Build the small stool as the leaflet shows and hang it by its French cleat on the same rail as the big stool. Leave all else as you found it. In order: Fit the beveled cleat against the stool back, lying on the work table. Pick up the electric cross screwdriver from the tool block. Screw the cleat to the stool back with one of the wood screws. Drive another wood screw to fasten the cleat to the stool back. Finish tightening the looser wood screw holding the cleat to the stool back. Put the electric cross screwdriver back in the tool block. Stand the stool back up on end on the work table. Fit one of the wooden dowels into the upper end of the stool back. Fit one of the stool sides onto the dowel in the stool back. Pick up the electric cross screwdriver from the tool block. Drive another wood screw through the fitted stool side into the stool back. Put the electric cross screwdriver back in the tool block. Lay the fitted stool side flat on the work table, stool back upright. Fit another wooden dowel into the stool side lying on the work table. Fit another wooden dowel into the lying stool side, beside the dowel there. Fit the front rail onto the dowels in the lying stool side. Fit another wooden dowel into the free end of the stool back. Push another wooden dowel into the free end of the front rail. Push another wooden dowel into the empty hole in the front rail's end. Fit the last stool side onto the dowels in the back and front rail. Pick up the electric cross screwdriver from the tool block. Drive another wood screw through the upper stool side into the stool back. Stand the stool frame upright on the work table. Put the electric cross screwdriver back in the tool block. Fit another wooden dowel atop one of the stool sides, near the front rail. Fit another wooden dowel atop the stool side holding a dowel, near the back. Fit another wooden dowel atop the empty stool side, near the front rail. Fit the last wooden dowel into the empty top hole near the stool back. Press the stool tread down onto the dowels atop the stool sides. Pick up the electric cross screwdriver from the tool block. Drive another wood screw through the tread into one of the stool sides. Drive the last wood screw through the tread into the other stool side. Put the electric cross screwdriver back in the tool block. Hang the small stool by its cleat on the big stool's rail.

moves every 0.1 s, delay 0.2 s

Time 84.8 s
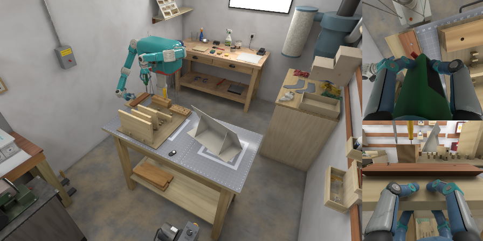C539 R384788687586499450464570438021t500483623i517500622m500518623r482500623e347754777 L420732684500600500600500497035t500523623i524500622m500475622r476500622e480659649

Rt498522486i465508471m495457456r542506457 L538481458e554494501
Rt498522487i465508471m495457456r542506457 L539481458i457501466r543501465e552495505
Rt498522487i465508471m495457456r542506457 L538481458i457501466r543501465e548496508
Rt498522487i465508471m495457456r542506457 L539482458i457501466r543501465e545498510
Rt498522487i465508471m495457456r542506457 L539483460i457501466r543501465e541500511
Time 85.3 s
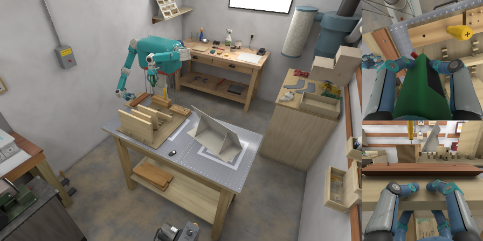C539 R384788687586499450464570438021t500483622i517500622m500518623r482500623e347754777 L440723661500600500600500497035t500523623i524500622m500475622r476500622e511655648

Rt498522487i465508471m495457456r542506457 L540485464i457501466r543501465e538500513
Rt498522487i465508471m495457456r542506457 L541491470i457501466r543501465e535502514
Rt498522487i465508471m495457456r542506457 L544498479i457501466r543501465e535504516
Rt498522486i465508471m495457456r542506457 L547505488i457501466r543501465e537505519
Rt498522486i465508471m495457456r542506457 L549511497i457501466r543501465e538505523
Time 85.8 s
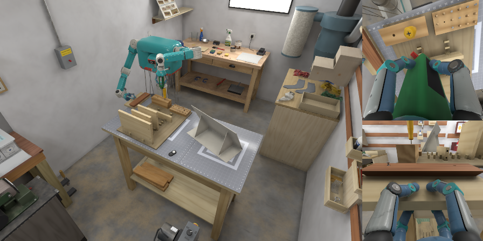C539 R384788687586499450464570438021t500483623i517500622m500518623r482500623e347754777 L462716640500600500600500497035t500523623i524500622m500475622r476500622e533655655

Rt498522487i465508471m495457456r542506457 L550517505i457501466r543501465
Rt498522487i465508471m495457456r542506457 L549520510i457501466r543501465
Rt498522487i465508471m495457456r542506457 L544519510i457501466r543501465
Rt498522486i465508471m495457456r542506457 L536515509i457501466r543501465
Rt498522486i465508471m495457456r542506457 L525510507i457501466r543501465
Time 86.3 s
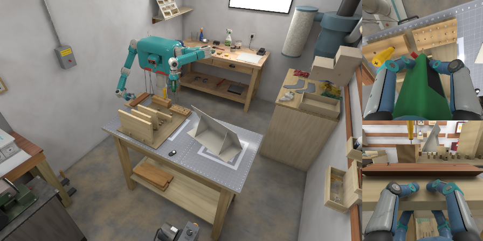C539 R384788687586499450464570438021t500483622i517500622m500518623r482500623e347755778 L488724639500600500600500497035t500523623i524500622m500475622r476500622e553659668

Rt498522487i465508471m495457456r542506457 L514504504i457501466r543501465
Rt498522487i465508471m495457456r542506457 L505500502i457501466r543501465
Rt498522487i465508471m495457456r542506457 Li457501466r543501465
Rt498522486i465508471m495457456r542506457 Li457501466r543501465
Rt498522486i465508471m495457456r542506457 Li457501466r543501465
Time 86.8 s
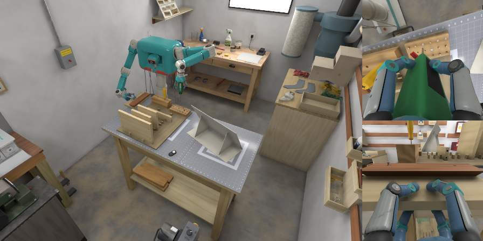C539 R384788687586500450464570438021t500483622i517500622m500518623r482500623e347755777 L500730641500600500600500497035t500523623i524500622m500475622r476500622e561660677

Rt498522487i465508471m495457456r542506457 L500500500i457501466r543501465
Rt498522487i465508471m495457456r542506457 L500506500i457501466r543501465
Rt498522487i465508471m495457456r542506457 L501513500i457501466r543501465
Rt498522486i465508471m495457456r542506457 L501519500i457501466r543501465
Rt498522486i465508471m495457456r542506457 L501520500i457501466r543501465
Rt498522487i465508471m495457456r542506457 L500515501i457501466r543501465
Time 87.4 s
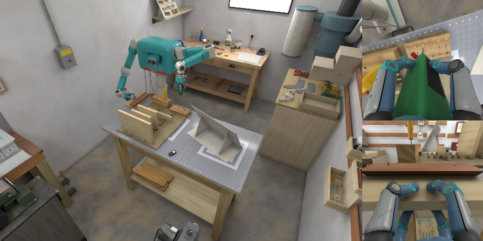C539 R384788687586499450464570438021t500483622i517500622m500518623r482500623e347755778 L500734641500600500600500497035t500523623i524500622m500475622r476500622e560660676

Rt498522487i465508471m495457456r542506457 L500508501i457501466r543501465
Rt498522487i465508471m495457456r542506457 Li457502466r543501465
Rt498522486i465508471m495457456r542506457 Li457502466r543501465
Rt498522486i465508471m495457456r542506457 Li457502466r543502465
Rt498522487i465508471m495457456r542506457 Li457502465r543502464
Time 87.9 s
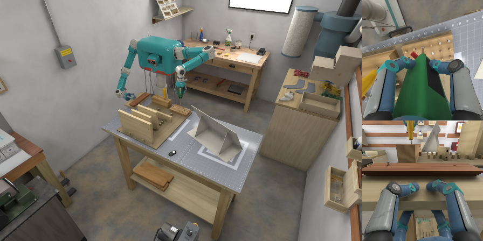C539 R384788687586499450464570438021t500483622i517500622m500518623r482500623e347755778 L500741641500600500600500497035t500523623i524500622m500475622r476500622e559662674

Rt498522487i465508471m495457456r542506457 L500498501i457502465r543502464
Rt498522487i465508471m495457456r542506457 L500500501i457502465r543502464
Rt498522486i465508471m495457456r542506457 L500501501i457502465r543502464
Rt498522486i465508471m495457456r542506457 L501501501i457502465r543502464
Rt498522487i465508472m495457456r542506457 L501500501i457502465r543502464
Rt498522487i465508471m495457456r542506457 L500500501i457502465r543502464
Rt498522487i465508471m495457456r542506457 Li457502465r543502464
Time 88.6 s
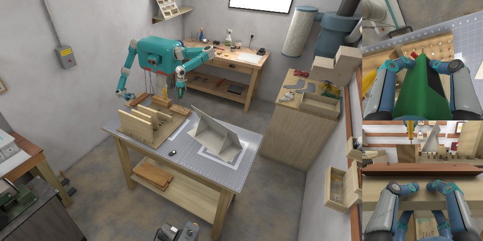C539 R384788687586499450464570438021t500483622i517500622m500518623r482500623e347755778 L500742641500600500600500497035t500523623i524500622m500475622r476500622e559662673

Rt498522487i465508472m495457457r542506458 L500501501i457502465r543502464
Rt498522487i465508472m495457457r542506458 L501501501i457502465r543502464
Rt498522487i465508472m495457457r542506458 L501500501i457502465r543502464
Rt498522487i465508472m495457456r542506457 Li457502465r543502464
Rt498522487i465508472m495457457r542506458 Li457502465r543502464
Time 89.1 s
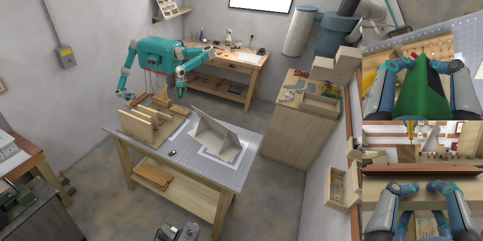C539 R384788687586499450464570438021t500483622i517500622m500518623r482500623e347755777 L500742641500600500600500497035t500523623i524500622m500475622r476500622e559662673

Rt498522487i465508472m495457457r542506458 L500500501i457502465r543502464
Rt498522487i465508472m495457457r542506458 Li457502465r543502464
Rt498522487i465508472m495457457r542506458 Li457502465r543502464
Rt498522487i465508472m495457457r542506458 Li457502465r543502464
Rt498522487i465508472m495457457r542506458 Li457502465r543502464
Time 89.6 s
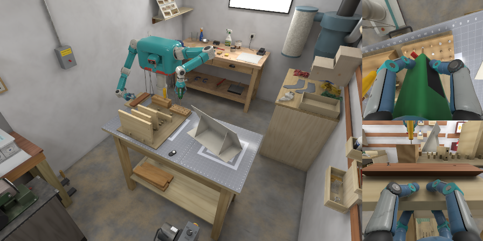C539 R384788687586499450464570438021t500483622i517500622m500518623r482500623e347755778 L500742641500600500600500497035t500523623i524500622m500475622r476500622e559662673

Rt498522487i465508472m495457457r542506458 Li457502465r543502464
Rt498522487i465508472m495457457r542506458 L501495500i457502465m499544462r543502464
Rt498522487i465508472m495457457r542506458 L501489501i457502465m499544462r543502464
Rt498522487i465508472m495457457r542506458 L499477500i457502465m499544462r543502464
Rt498522487i465508472m495457457r542506457 L497467500i457502465r543502464
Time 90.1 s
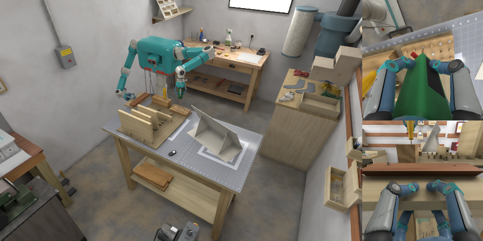C539 R384788687586499450464570438021t500483622i517500622m500518623r482500623e347755778 L500742641501600501600500497035t500524623i524500622m500475622r476500622e559662673

Rt498522487i465508472m495457457r542506457 L487467498i457502465m499544462r543502464
Rt498522487i465508472m495457457r542506457 L475475495i457502465m499544462r543502464
Rt498522487i465508472m495457457r542506458 L460485491i457502465m499544462r543502464
Rt498522487i465508472m495457457r542506458 L449493489i457502465m499544462r543502464
Rt498522487i465508472m495457457r542506457 L443497491i457502465m499544462r543502464e455500463
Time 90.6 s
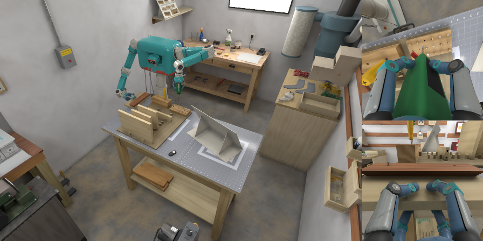C539 R384788687586500450464570438021t500483622i517500622m500518623r482500623e347755777 L495729640500600500600500497035t500524623i524500622m500475622r476500622e557660672

Rt498522487i465508472m495457457r542506457 L443498496i457502465m499544462r543502464e453500467
Rt498522487i465508472m494457457r542506457 L444498504i457502465m499544462r543502464e453502472
Rt498522487i465508472m494457457r542506457 L444499510i457502465m499544462r543502464e452501477
Rt498522487i465508472m494457457r542506457 L444499515i457502465m499544462r543502464e450501481
Rt498522487i465508472m494457457r542506457 L444499518i457502465m499544462r543502464e449501485
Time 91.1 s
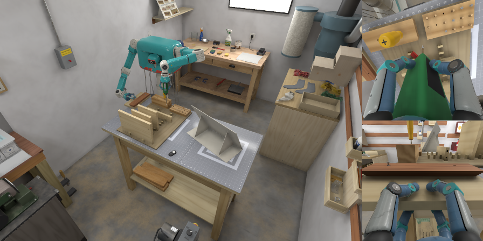C539 R384788687586499450464570438021t500483622i517500622m500518623r482500623e347754777 L465728636501600501600499497035t500523623i524500622m500475622r476500622e534661654

Rt498522487i465508472m494457457r542506457 L444499520i457502465m499544462r543502464e447501489
Rt498522487i465508472m494457457r542506457 L445499520i457502465m499544462r543502464e446501493
Rt498522487i465508472m494457457r542506457 L445499520i457502465m499544462r543502464
Rt498522487i465508472m494457457r542506457 L445499520i457502465m499544462r543502464
Rt498522487i465508472m494457457r542506457 L444499520i457502465m499544462r543502464
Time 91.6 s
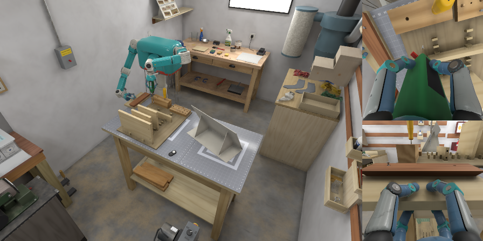C539 R384788687586499450464570438021t500483622i517500622m500518623r482500623e347755778 L434729645501600500600499497035t500523623i524500622m500475622r476500622e505661646

Rt498522487i465508472m494457457r542506457 L444499519i457502465m499544462r543502464
Rt498522487i465508472m494457457r542506457 L444499519i457502465m499544462r543502464e444504515
Rt498522487i465508472m494457457r542506457 L446499519499500500500i457502465m499544462r543502464e444503520
Rt498522487i465508472m494457457r542506457 L455504517i457502465m499544462r543502464
Rt498522487i465508472m494457457r542506457 L469511512i457502465m499544462r543502464
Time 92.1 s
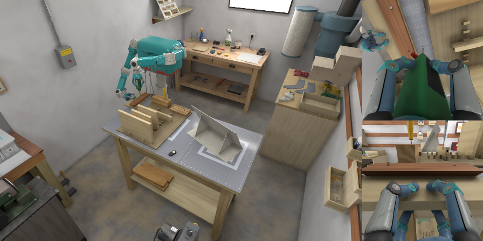C539 R384788687586499450464570438021t500483622i517500622m500518623r482500623e347755778 L404730655501600500600499497035t500524623i524500622m500475622r476500622e475665650

Rt498522487i465508472m494457457r542506458 L484510506i457502465m499544462r543502464
Rt498522487i465508472m494457457r542506458 L495503502i457502465m499544462r543502464
Rt498522487i465508472m494457457r542506457 Li457502465m499544462r543502464
Rt498522487i465508472m494457457r542506457 Li457502465r543502464
Rt498522487i465508472m494457457r542506457 Li457502465r543502464
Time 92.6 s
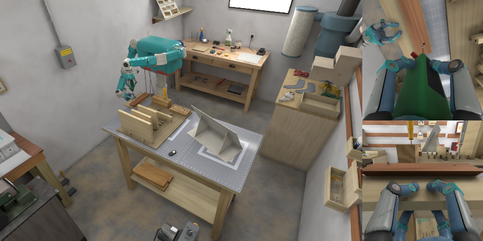C539 R384788687586499450465570438021t500483622i517500622m500518623r482500623e347754777 L388734660501600500600499497035t500524623i524500622m500475622r476500622e459669656

Rt498522487i465508472m494457457r542506457 L502501501i457502465r543502464
Rt498522487i465508472m494457457r542506457 L504505500i457502465m499544463r543502464
Rt498522487i465508472m494457457r542506457 L505507500i457502465m499544463r543502464
Rt498522487i465508472m494457457r542506457 L504508500i457502465m499544463r543502464
Rt498522487i465509472m494457457r542506457 L502508501i457502465r543502464
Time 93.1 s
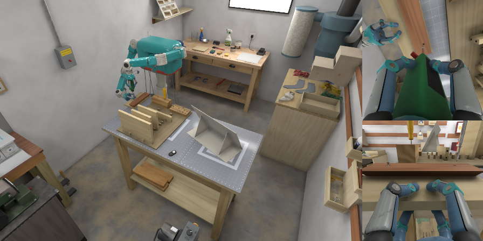C539 R384788687586499450464570438021t500483622i517500622m500518623r482500622e347754777 L389736660501600499600499497035t500524623i524500622m500475622r476500622e460669655

Rt498522487i465509472m494457457r542506457 L502507501i457502465m499544463r543502464
Rt498522487i465509472m494457457r542506457 L502506500i457502465m499544463r543502464
Rt498522487i465509472m494457457r542506457 L502505500i457502465m499544463r543502464
Rt498522487i465509472m494457457r542506457 L501502501i457502465m499544463r543502464
Rt498522487i465509472m494457457r542506457 L501500501i457502465m499544463r543502464
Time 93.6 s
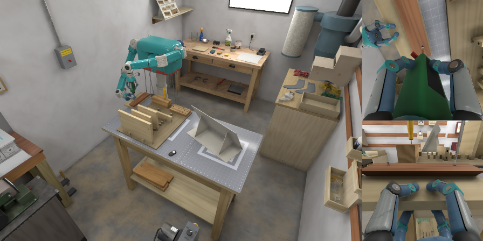C539 R384788687586499450464570438021t500483622i517500622m500518623r482500622e347754777 L390741660501600500600499497035t500523623i524500622m500475622r476500622e461672655

Rt498522487i465509472m494457457r542506457 Li457502465m499544463r543502464
Rt498522487i466509472m494457457r542506457 Li457502465m499544463r543502464
Rt498522487i466509472m494457457r542506457 Li457502465m499544463r543502464
Rt498522487i466509472m494457457r542506457 L501498501i457502465m499544463r543502464
Rt498522487i466509472m494457457r542506457 L501501501i457502465m499544463r543502464
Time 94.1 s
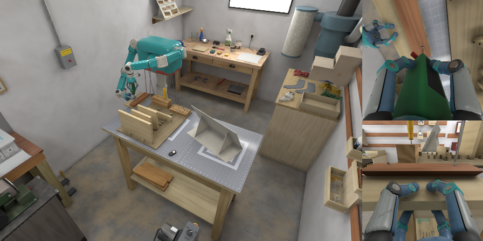C539 R384788687586500450464570438021t500483622i517500622m500518623r482500622e347754777 L391742660501600500600499497035t500523623i524500622m500475622r476500622e461673654

Rt498522487i466509472m494457457r542506457 L501503501i457502465m499544463r543502464
Rt498522487i466509472m494457457r542506458 L500503501i457502465m499544463r543502464
Rt498522487i466509472m494457457r542506458 L500505501i457502465m499544463r543502464
Rt498522487i466509472m494457457r542506458 L501505501i457502465m499544463r543502464
Rt498522487i466509472m494457457r542506458 L502506501i457502465m499544463r543502464
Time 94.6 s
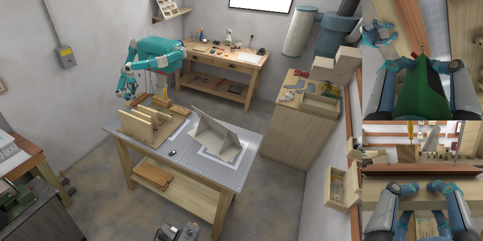C539 R384788687586500450464570438022t500483623i517500622m500518623r482500622e347754777 L390742660500600499600499497035t500523623i524500622m500475622r476500622e461673654

Rt498522487i466509472m494457457r542506458 Li457502465m499544463r543502464
Rt498522487i465509472m494457457r542506458 Li457502465m499544463r543502464
Rt498522487i466509472m494457457r542506458 L501504501i457502465m499544463r543502464
Rt498522487i466509472m494457457r542506458 L500505501i457502465m499544463r543502464
Rt498522487i466509472m494457457r542506458 Lt500468481i457502465m499544463r543502464
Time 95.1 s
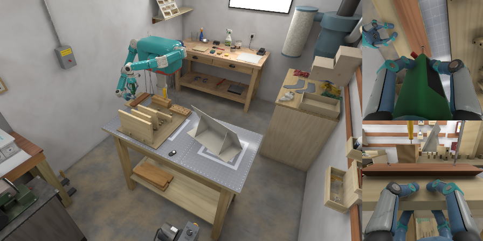C539 R384788687586500450464570438022t500483623i518500622m500518623r482500622e347754777 L391743660501600499600499498035t500524623i524500622m500475622r476500622e461674654

Rt498522487i466509472m494457457r542506458 L501505500i457502465m499544463r543502464
Rt498522487i466509472m494457457r542506458 L501506500i457502465m499544463r543502464
Rt498522487i466509472m494457457r542506458 Lt500468480i457502465m499544463r543502464
Rt498522487i466509472m494457457r542506458 Li457502465m499544463r543502464
Rt498522487i466509472m494457457r542506458 Li457502465m499544463r543502464
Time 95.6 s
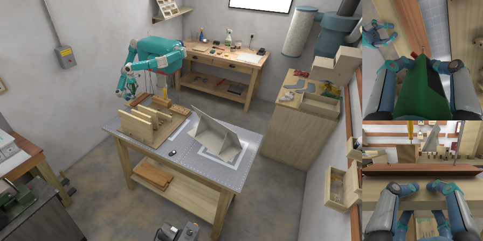C539 R384788687586500450464570438022t500483623i518500622m500518623r482500622e347754777 L391743660501600500600499498035t500524623i524500622m500475622r476500622e461674654

Rt498522487i466509472m494457457r542506458 Li457502465m499544463r543502464
Rt498522487i466509472m494457457r542506458 Li457502465m499544463r543502464
Rt498522487i466509472m494457457r542506458 Li457502465m499544463r543502464
Rt498522487i466509472m494457457r542506458 Li457502465m499544463r543502464
Rt498522487i466509472m494457457r542506458 Li457502465m499544463r543502464
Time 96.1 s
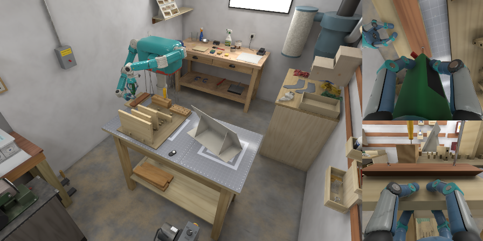C539 R384788687586500450464570438022t500483623i518500622m500518623r482500622e347754777 L391744660501600500600499498035t500524623i524500622m500475622r476500622e461674654

Rt498522487i466509472m494457457r542506458 Li457502465m499544463r543502464
Rt498522487i466509472m494457457r542506458 Li457502465m499544463r543502464
Rt498522487i466509472m494457457r542506458 L501504501i457502465m499544463r543502464
Rt498522486i466509472m494457457r542506457 L501505501i457502465m499544463r543502464
Rt498522486i466509472m494457457r542506457 L501505501500501500500i457502465m499544463r543502464
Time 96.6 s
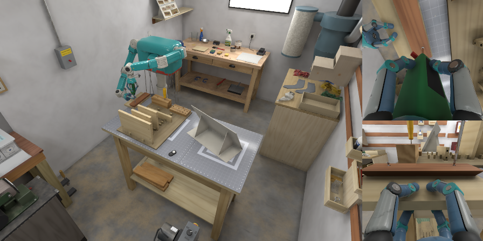C539 R384788687586500450464570438022t500483623i518500622m500518623r482500622e347754777 L391744660501600500600499498035t500524623i524500622m500475622r476500622e461674654

Rt498522487i466509472m494457457r542506458 Li457503465m499544463r543502464
Rt498522487i466509472m494457457r542506458 L501506500i457503465m499544463r543502464
Rt498522487i466509472m494457457r542506458 Li457503465m499544463r543502464
Rt498522486i466509472m494457457r542506457 Li457503465m499544463r543502464
Rt498522486i466509472m494457457r542506457 Li457503465m499544463r543502464
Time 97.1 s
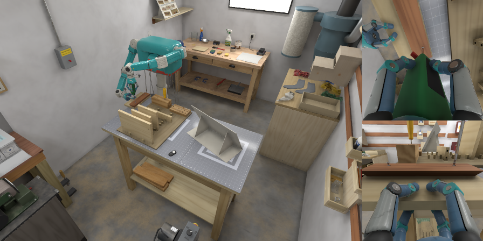C539 R384788687586500450464570438022t500483623i518500622m500518623r482500622e347754777 L391744660501600500600499498035t500524623i524500622m500475622r476500622e461675654

Rt498522486i466509472m494457457r542506457 Li457503465m499544463r543503464
Rt498522487i466509472m494457457r542506458 L501505501i457503465m499544463r543503464
Rt498522487i466509472m494457457r542506458 Li457503465m499544463r543503464
Rt498522487i466509472m494457457r542506458 Li457503465m499544463r543503464
Rt498522486i466509472m494457457r542506457 L501507501i457503465m499544463r543503464
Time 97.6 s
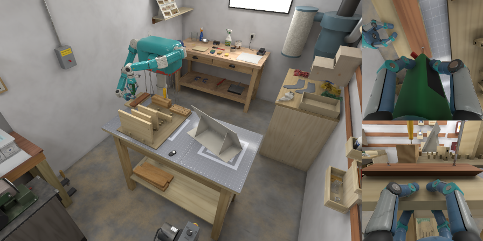C539 R384788687586500450464570438022t500483622i518500622m500518623r482500622e347754777 L391744660501600500600499498035t500524623i524500622m500475622r476500622e461675654

Rt498522486i466509472m494457457r542506457 L501509501i457503465m499544463r543503464
Rt498522486i466509472m494457457r542506457 L501509501i457503465m499544464r543503464
Rt498522487i466509472m494457457r542506458 L501510501t500466477i457500466m500544465r543500466
Rt498522487i466509472m494457457r542506458
Rt498522487i466509472m494457457r542506458 L501511500
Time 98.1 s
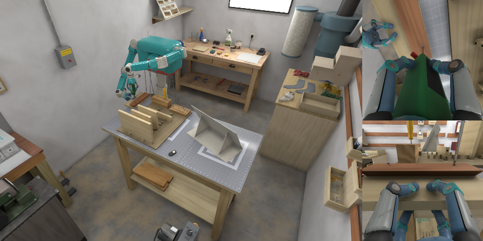C539 R384788687586500450464570438022t500483622i518500622m500518623r482500622e347754777 L391745660501600500600499498035t500524623i524500622m500475622r476500622e461675654

Rt498522486i466509472m494457457r542506457
Rt498522486i466509472m494457457r542506457
Rt498522487i466509472m494457457r542506458
Rt498522487i466509472m494457457r542506458 L501510501
Rt498522486i466509472m494457457r542506457 L501511501
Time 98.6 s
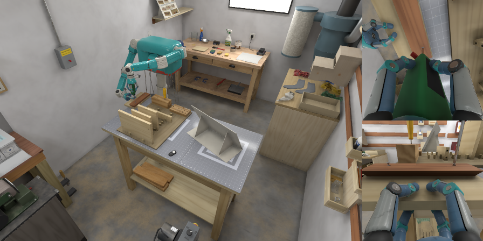C539 R384788687586500450464570438022t500483622i518500622m500518623r482500622e347754777 L391745660501600500600499498035t500523622i524500622m500475622r476500622e460675655

Rt498522486i466509472m494457457r542506457
Rt498522486i466509472m494457457r542506457
Rt498522487i466509472m494457457r542506458
Rt498522487i466509472m494457458r542506458 L501511500
Rt498522487i466509472m494457458r542506458
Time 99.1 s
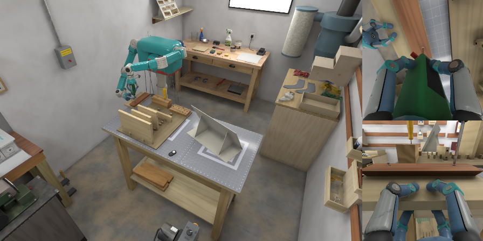C539 R384788687586500450464570438022t500483622i518500622m500518623r482500622e347754777 L390745660501600500600499498035t500523622i524500622m500475622r476500622e460675655

Rt498522487i466509472m494457458r542506458
Rt498522487i466509472m494457458r542506458
Rt498522487i466509472m494457458r542506458 L501511501
Rt498522487i466509472m494457458r542506458
Rt498522487i466509472m494457458r542506458
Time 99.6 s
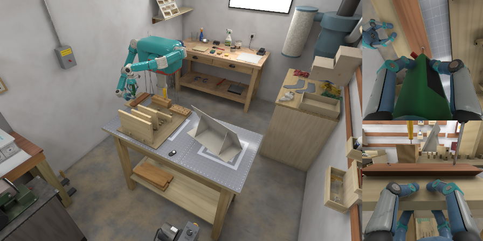C539 R384788687586500450464570438022t500483622i518500622m500518623r482500622e347754777 L390746660501600500600499498035t500523622i524500622m500475622r476500622e460676655

Rt498522487i466509472m494457458r542506458
Rt498522487i466509472m494457458r542506458 L502511500
Rt498522487i466509472m494457458r542506458
Rt498522487i466509472m494457458r542506458
Rt498522487i466509472m494457458r542506458 L501511501
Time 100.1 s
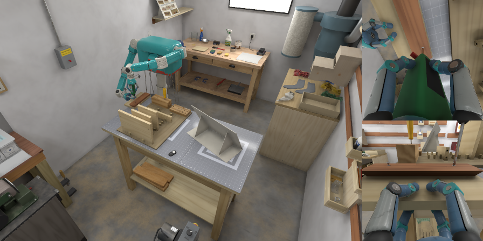C539 R384788687586500450464570438022t500483622i518500622m500518623r482500622e347754777 L391746660501600500600499499035t500523622i524500622m500475622r476500622e460676655

Rt498522487i466509472m494457458r542506458
Rt498522487i466509472m494457458r542506458
Rt498522487i466509472m494457458r542506458
Rt498522487i466509472m494457458r542506458
Rt498522487i466509472m494457458r542506458 L501510501
Rt498522487i466509472m494457458r542506458 L501502501
Rt498522487i466509472m494457458r542506458 L502492502
Rt498522487i466509472m494457458r542506458 L508484513
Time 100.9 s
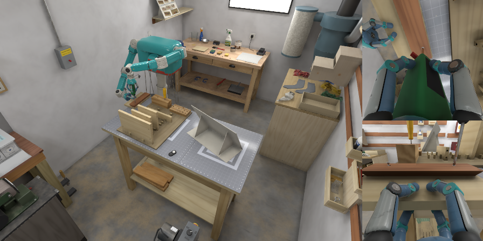C539 R384788687586500450464570438022t500483622i518500622m500518623r482500622e347754777 L391746660501600500600499499035t500523622i524500622m500475622r476500622e460676655

Rt498522487i466509472m494457458r542506458 L516480528
Rt498522487i466509472m494457458r542506458 L524484541
Rt498522487i466509472m494457458r542506458 L528491549e512485496
Rt498522487i466509472m494457458r542506458 L530495552e509485498
Rt498522487i466509472m494457458r542506458 L530496551e504489500
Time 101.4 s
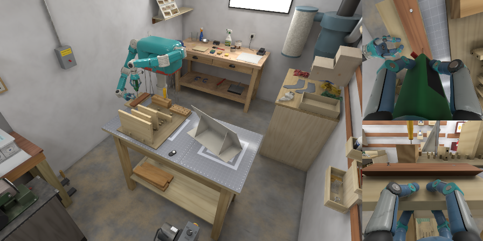C539 R384788687586499450464570438022t500483622i518500622m500518623r482500623e347754777 L398740673501600500600499497035t500523622i524500622m500475622r476500622e465671653

Rt498522487i466509472m494457458r542506458 L524503541e499497501
Rt498522487i466509472m494457458r542506458 L516509528e498503500
Rt498522487i466509472m494457458r542506458 L508508515501500500500e498504500
Rt498522487i466509472m494457458r542506458 L503502506
Rt498522487i466509472m494457458r542506458
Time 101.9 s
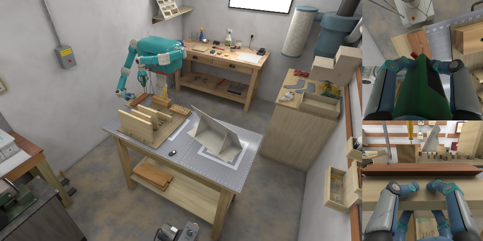C539 R384788687586499450464570438022t500483622i518500622m500518623r482500623e347754777 L410742694500600500600500497035t500523622i524500622m500475622r476500622e466667653

Rt498522487i466509472m494457458r542506458
Rt498522487i466509472m494457458r542506458
Rt498522487i466509472m494457458r542506458 L501499501
Rt498522487i466509472m494457458r542506458 L501500501
Rt498522487i466509472m494457458r542506458 L501501501
Rt498522487i466509472m494457458r542506458 L500501501
Rt498522486i466509472m494457458r542506458 L500501500
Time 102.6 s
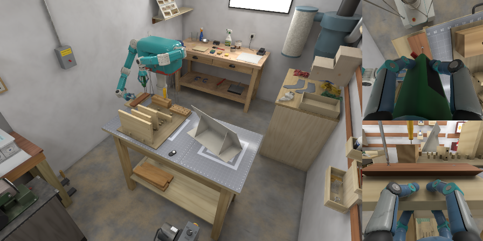C539 R384788687586499450464570438022t500483622i518500622m500518623r482500622e347754777 L411743694500600500600500497035t500523622i524500622m500475622r476500622e466668653

Rt498522486i466509472m494457458r542506458
Rt498522487i466509472m494457458r542506458
Rt498522487i466509472m494457458r542506458
Rt498522487i466509472m494457458r542506458
Rt498522486i466509472m494457458r542506458
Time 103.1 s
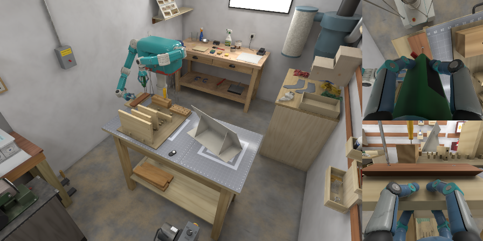C539 R384788687586500450464570438022t500483622i518500622m500518623r482500622e347754777 L411743694501600500600499497035t500523622i524500622m500475622r476500622e466668653

Rt498522486i466509472m493457458r542506458
Rt498522486i466509472m493457458r542506458 L501500501
Rt498522487i466509472m493457458r542506458
Rt498522487i466509472m493457458r542506458
Rt498522486i466509472m493457458r542506458
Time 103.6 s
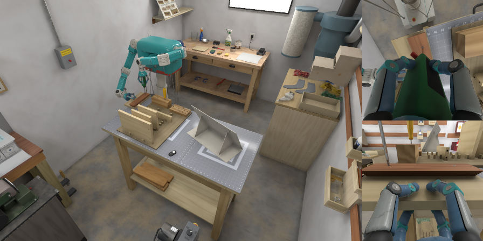C539 R384788687586500450464570438022t500483622i518500622m500518623r482500622e347754777 L411744694500600500600500497035t500523622i524500622m500475622r476500622e466668653

Rt498522486i466509472m493457458r542506458
Rt498522486i466509472m493457458r542506458
Rt498522486i466509472m493457458r542506458 L500502500
Rt498522486i466509472m493457458r542506458 L500505500
Rt498522487i466509472m493457458r542506458 L501507501
Rt498522487i466509472m493457458r542506458 L501508501
Rt498522486i466509472m493457458r542506458
Rt498522486i466509472m493457458r542506458 L501509500
Rt498522486i466509472m493457458r542506458
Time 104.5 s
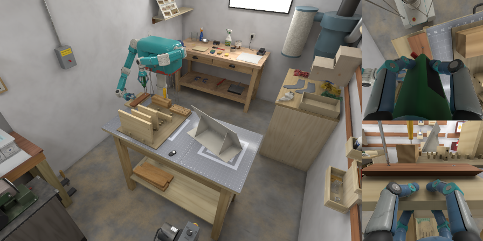C539 R384788687586500450464570438022t500483622i518500622m500518623r482500622e347754777 L410744694500600500600500497035t500523622i524500622m500475622r476500622e465669653

Rt498522486i466509472m493457458r542506458
Rt498522486i466509472m493457458r542506458
Rt498522486i466509472m493457458r542506458
Rt498522486i466509472m493457458r542506458 L501509500
Rt498522486i466509472m493457458r542506458
